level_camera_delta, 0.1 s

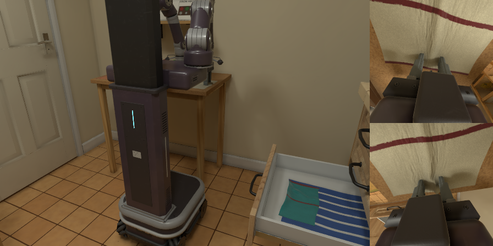R 133 373 1549, 0 100 0, 44 0 90, 38. L -32 373 1632, 0 100 0, -45 0 -90, 39. Base. Camera 1167, -1 38 92, 100 2 0

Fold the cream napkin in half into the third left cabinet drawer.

R500503500500500500499 L500503500500500500499
